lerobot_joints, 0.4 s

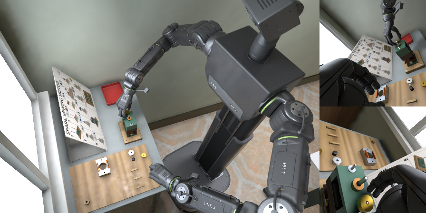R joints -17 53 -9 109 53 -41 -12, 390 -314 153, 0 0 -100, 87 49 0, 33, tips 13 17 104, 20 63 105, 6 62 105, -8 34 54, -18 33 47. L joints 92 43 -133 107 25 6 48, 441 65 256, 7 -29 -96, -24 92 -29, 19, tips 12 -24 104, 20 -55 105, 5 -55 105, -8 -34 56, -18 -33 50. Torso joints 941. Base. Camera 661 303 1220, -34 -44 -83, -85 52 8
{"right_j1.pos": -17.5, "right_j2.pos": 53.0, "right_j3.pos": -9.5, "right_j4.pos": 108.7, "right_j5.pos": 53.4, "right_j6.pos": -41.0, "right_j7.pos": -12.0, "right_grip.pos": 41, "right_thumb_x.pos": 12.9, "right_thumb_y.pos": 16.7, "right_thumb_z.pos": 104.2, "right_index_x.pos": 20.4, "right_index_y.pos": 62.5, "right_index_z.pos": 104.9, "right_middle_x.pos": 5.7, "right_middle_y.pos": 62.3, "right_middle_z.pos": 104.8, "right_ring_x.pos": -8.1, "right_ring_y.pos": 33.6, "right_ring_z.pos": 54.3, "right_little_x.pos": -17.9, "right_little_y.pos": 32.8, "right_little_z.pos": 47.4, "left_j1.pos": 92.0, "left_j2.pos": 42.6, "left_j3.pos": -133.2, "left_j4.pos": 107.4, "left_j5.pos": 25.4, "left_j6.pos": 6.5, "left_j7.pos": 47.7, "left_grip.pos": 24, "left_thumb_x.pos": 12.3, "left_thumb_y.pos": -23.6, "left_thumb_z.pos": 104.2, "left_index_x.pos": 19.8, "left_index_y.pos": -55.3, "left_index_z.pos": 105.2, "left_middle_x.pos": 5.4, "left_middle_y.pos": -55.1, "left_middle_z.pos": 105.3, "left_ring_x.pos": -8.2, "left_ring_y.pos": -33.8, "left_ring_z.pos": 55.5, "left_little_x.pos": -17.9, "left_little_y.pos": -32.9, "left_little_z.pos": 50.5, "t1.pos": 940.7, "forward.pos": 0.0, "left.pos": 0.0, "turn_left.pos": 0.0}

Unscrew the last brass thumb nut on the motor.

{"right_j1.pos": -9.8, "right_j2.pos": 47.2, "right_j3.pos": -12.1, "right_j4.pos": 106.4, "right_j5.pos": 46.1, "right_j6.pos": -46.1, "right_j7.pos": -5.9, "right_grip.pos": 42, "right_thumb_x.pos": 12.7, "right_thumb_y.pos": 16.6, "right_thumb_z.pos": 104.2, "right_index_x.pos": 20.4, "right_index_y.pos": 62.6, "right_index_z.pos": 104.9, "right_middle_x.pos": 5.8, "right_middle_y.pos": 62.0, "right_middle_z.pos": 104.8, "right_ring_x.pos": -7.9, "right_ring_y.pos": 33.3, "right_ring_z.pos": 54.7, "right_little_x.pos": -17.9, "right_little_y.pos": 32.8, "right_little_z.pos": 48.4, "left_j1.pos": 92.0, "left_j2.pos": 42.6, "left_j3.pos": -133.2, "left_j4.pos": 107.4, "left_j5.pos": 25.4, "left_j6.pos": 6.6, "left_j7.pos": 47.7, "left_grip.pos": 24, "left_thumb_x.pos": 12.3, "left_thumb_y.pos": -23.4, "left_thumb_z.pos": 104.2, "left_index_x.pos": 20.2, "left_index_y.pos": -55.4, "left_index_z.pos": 104.9, "left_middle_x.pos": 5.4, "left_middle_y.pos": -55.3, "left_middle_z.pos": 105.0, "left_ring_x.pos": -8.3, "left_ring_y.pos": -33.8, "left_ring_z.pos": 55.6, "left_little_x.pos": -17.7, "left_little_y.pos": -32.9, "left_little_z.pos": 50.6, "t1.pos": 940.6, "forward.pos": 0.0, "left.pos": 0.1, "turn_left.pos": 0.0}
